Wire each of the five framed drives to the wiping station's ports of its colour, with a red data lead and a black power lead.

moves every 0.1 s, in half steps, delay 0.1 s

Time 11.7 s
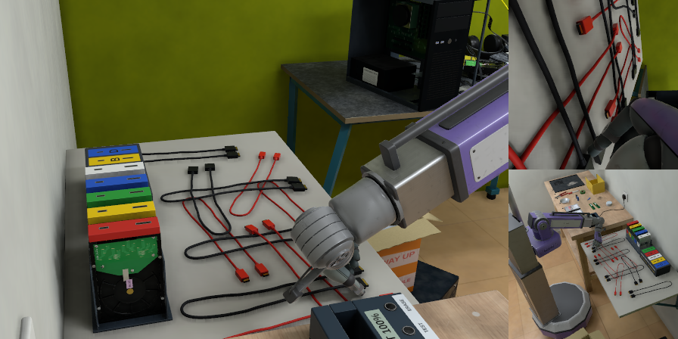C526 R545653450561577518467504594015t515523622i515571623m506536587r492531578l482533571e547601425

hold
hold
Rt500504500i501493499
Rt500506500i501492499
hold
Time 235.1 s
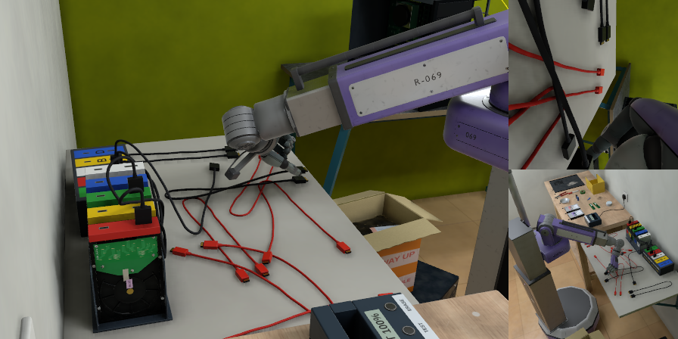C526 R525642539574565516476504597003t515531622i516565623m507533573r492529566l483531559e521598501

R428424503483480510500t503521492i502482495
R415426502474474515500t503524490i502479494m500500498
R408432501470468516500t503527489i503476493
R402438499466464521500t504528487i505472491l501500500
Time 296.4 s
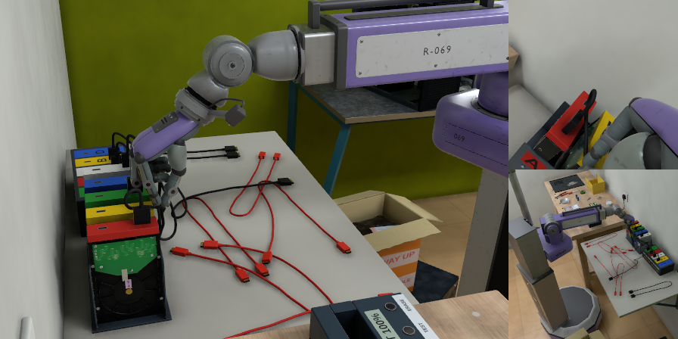C526 R468612444499600500406499467000t516541623i517554620m506537587r492532579l482533571e517561463

R483458497i501497499
R487458495i501496499
R493474499
Ri500498500
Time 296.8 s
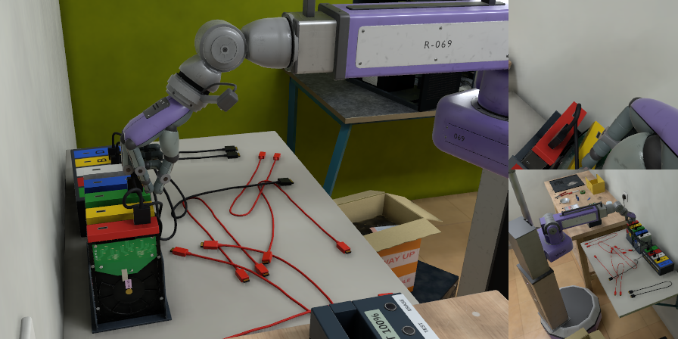C526 R465606443499600500406499467000t516540623i518552620m506537587r492532579l482533571e514556462

Rt499504498i499500500
Rt499507497i500497499m500499499r500499498l501500499
Rt499508497m500498497r500499496l501499498
R501496502i501496499r500499497l501499498
R499474516502504499500t499502498i500501500
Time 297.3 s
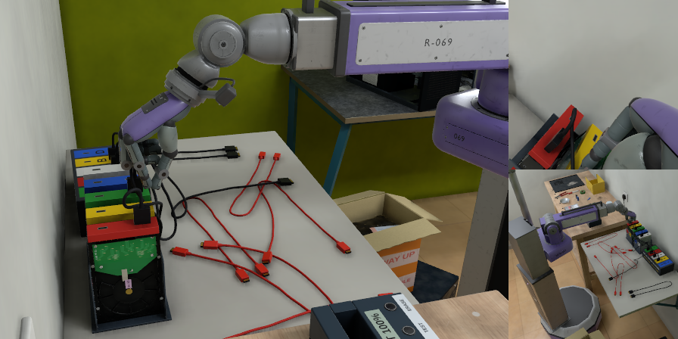C526 R464605443499600500406499467000t516541623i517552620m506536586r492531577l482532569e514555462

R498454534505510497500t499493499i498510502m500499500r500500501l500500501
R504448565513524494500t499487500i497516503m500500501l500501502
R513460589521538488500t499487500i498514502r500501502
R523478606526548485500i499508501l500501502
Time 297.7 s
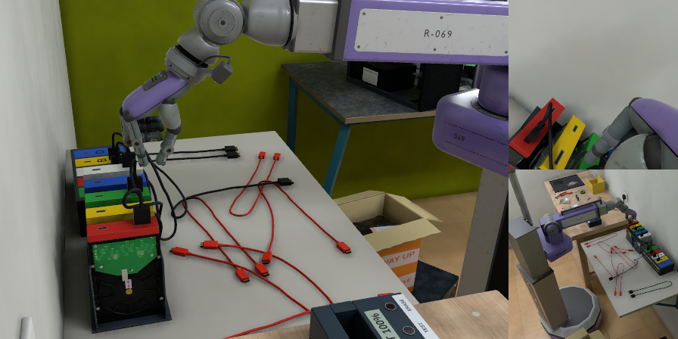C526 R465597452503600505403504477003t515532622i516564622m506536586r492531577l482532569e514549464

R530494610529550486500
R537508611529550486500
R540516609529550486500
R545524609528548485500
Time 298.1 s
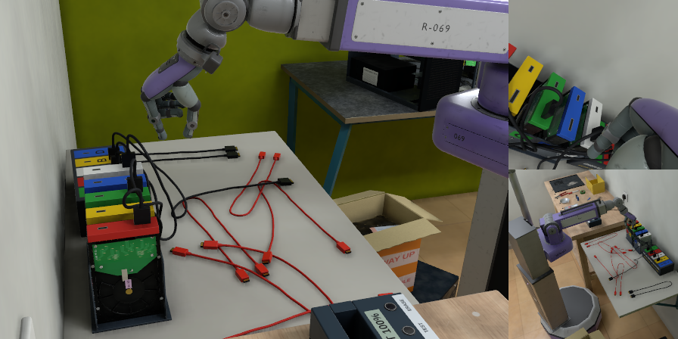C526 R470596471514597518401513507011t515527622i515569623m506536587r492532579l482533571e516545468

R546530607526546485500
R547536604524544486500
R548540601525544488500
R551546600527544487500
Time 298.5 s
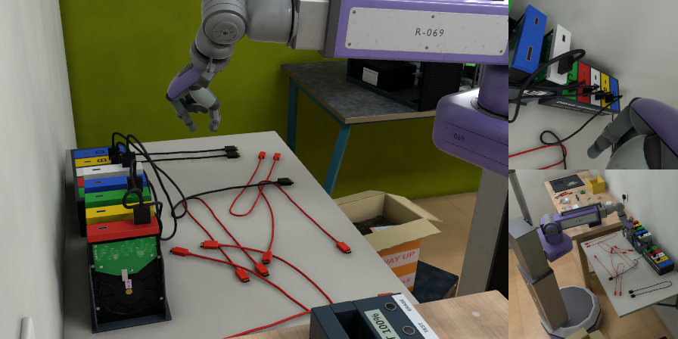C526 R481602494532591527412518544011t515526622i515569623m506536587r492532579l482533571e516550474

R552548597525542488500
R553552594523540487500
R553556594523538487500
R553562590523538487500
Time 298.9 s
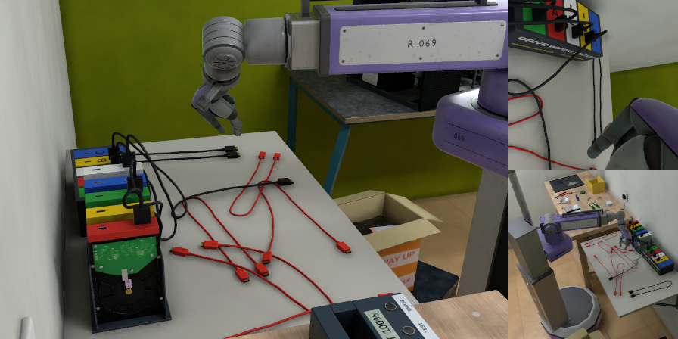C526 R492611513547583529429516569011t515526622i515569623m506536587r492532579l482533571e515560481

R557566588521536488500
R557570584520534491500
R557572579520532491500
R556578573518530491500
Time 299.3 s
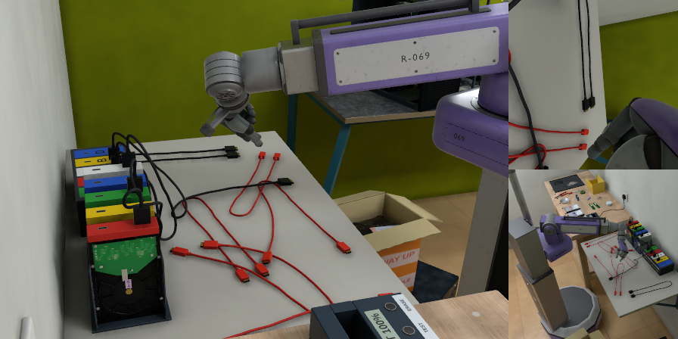C526 R502622528558576527447511584011t515526622i515569623m506536587r492532579l482533571e515574491

R554582568514526491500
R548580555509516496500
R538572539505508497500
R529562524
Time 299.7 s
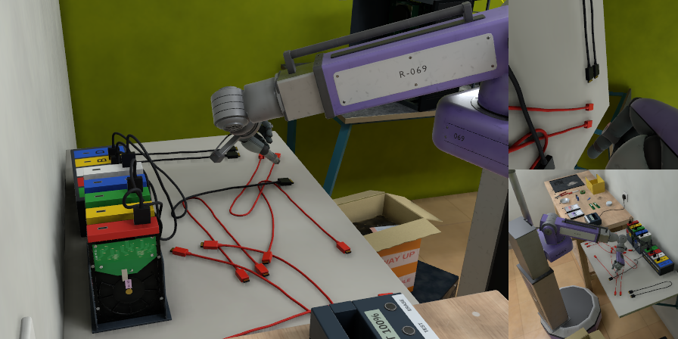C526 R513637541567571523463505593011t515526622i515569623m506536587r492532579l482533571e516590501

R517548512
R509528505
R503512501500500500500
hold
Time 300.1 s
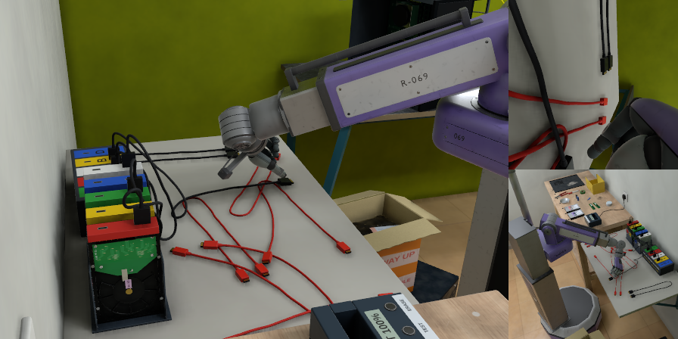C526 R517647544567570523464504593011t515526622i515569623m506536587r492532579l482533571e519598503

hold
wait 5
R509512500499502503500
R517524503498502505500
R517528503
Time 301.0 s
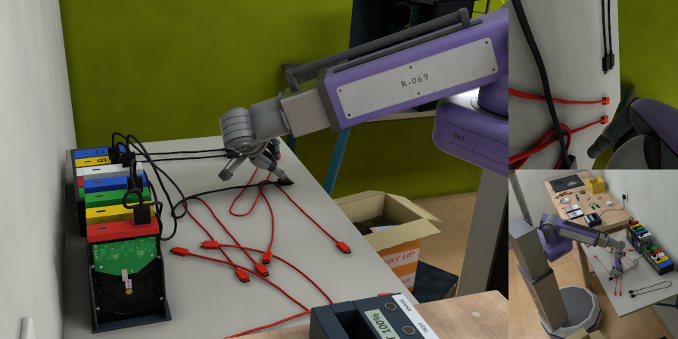C526 R517648544567571523464504593011t515526622i515569623m506536587r492532579l482533571e519599504

R508522503
R501516502
R500512500
R500508500
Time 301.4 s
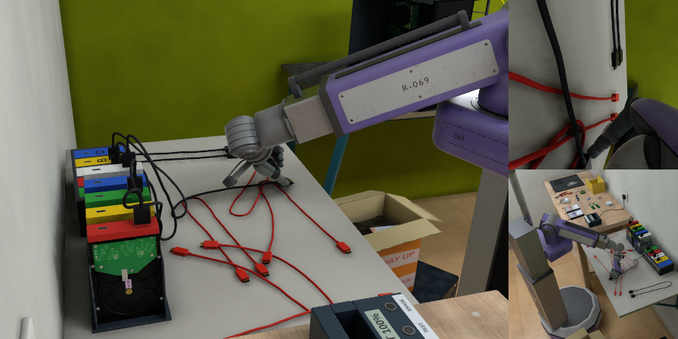C526 R519653545566572522465504593011t515526622i515569623m506536587r492532579l482533571e521602504

R500506500
hold
hold
Rt501504500i501496499
Rt501506500i501494499
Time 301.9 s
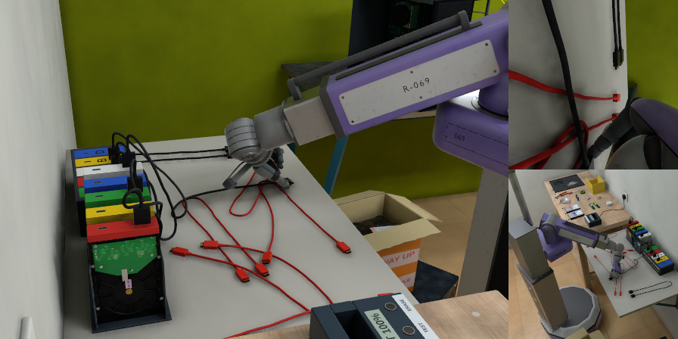C526 R519654545566572523465503593011t514526622i515568623m506536587r492532579l482533571e521603504

Ri501495499
Rt501505500i501498500
Rt501505500i500498500
Rt501500500i500499500
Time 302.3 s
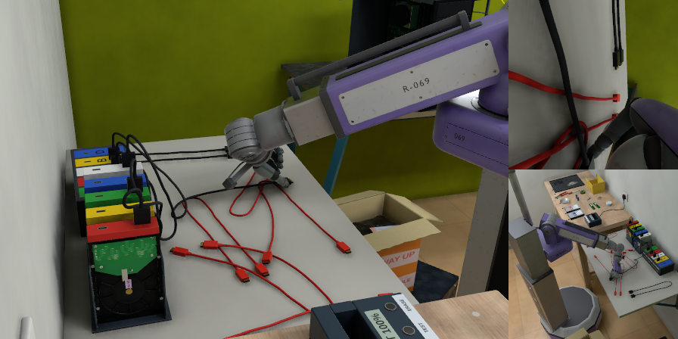C526 R519654545566572523465503593007t514531622i515568623m506536587r492532579l482533571e521603504

Rt502505498i501496499m500500499r500499498l501500499
Rt502510496i502490498m500498496r500499496l501499496
Rt502515495i502486497
Rt502512496m500498496r500499496l502499496
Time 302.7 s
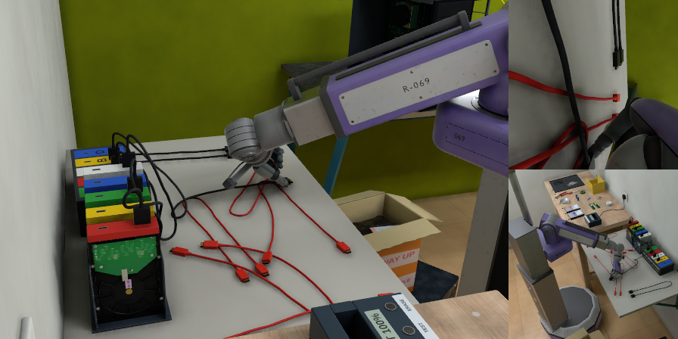C526 R519654545566572523465503593005t514533621i515569623m506536585r492531577l482532569e521603504

Rm500498496r500499496l502500496
Rm500498496r500499496l502500496
R501502497m500499496r500499496l501499496
R501496497m500499496r500499496l500499496
R501486497m500499496r500499496l500499496
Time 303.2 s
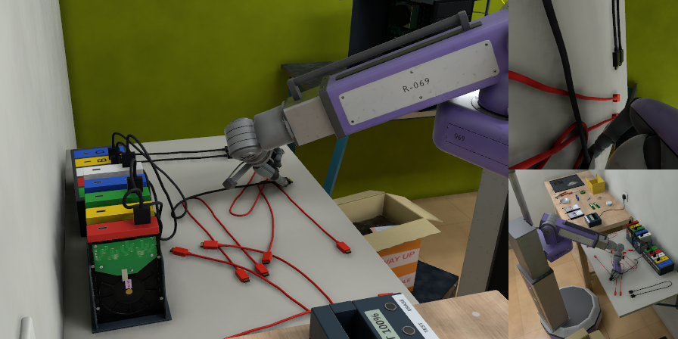C526 R519654545566572523465503593002t515534621i515569623m506533579r492530572l484531562e521603504

R500476500t501508497i502488498m500499496r500499496
R500466500t500504499i501493499m501499496r500499496l500500498
R500456500t500503499i501495499
R500460500m500501498r500501498l500501501
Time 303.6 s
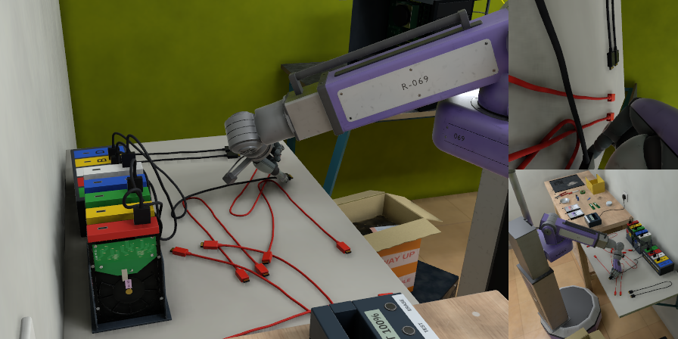C526 R519650544566572522465504593002t515533621i515567623m507532575r492528567l483530558e521600504

R502478499
Rm500501500
hold
hold
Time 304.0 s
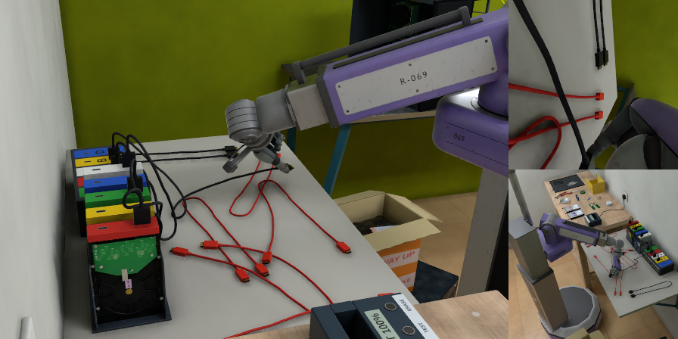C526 R519645544566572522465504593003t515532622i516568622m507533573r492529566l483531558e522596504

R489472492498500501500t500506498i500494499l501500501
R476444482496498502500r499500498
R462424467491492504500i501494499m500500499r499500497
R451420452484484508500t501508498i502492499m500500498l501500500
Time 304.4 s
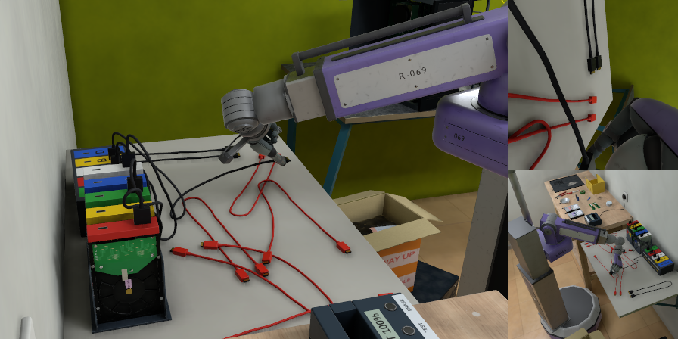C526 R517640543565573522464505593003t515532621i515568622m507533573r492529566l483531559e520591503

R444418438477478513500t501509497i502490498l500500499
R441420431472472515500t501511497i501488498r500500497
R441426426470470516500t501513496i501486497m500499499
R439430422468468517500t502514495i502484497
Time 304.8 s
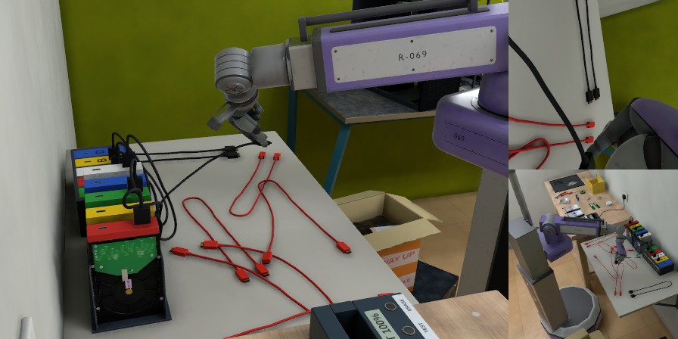C526 R505623530555581519449515584002t514533621i516567623m507533571r492529565l483531557e518574497

R439436418466468516500t502515494i502483496
R439440414464468517500t502516494l501500500
R441446413465466519500i502483496m500500499
R442448410463466520500
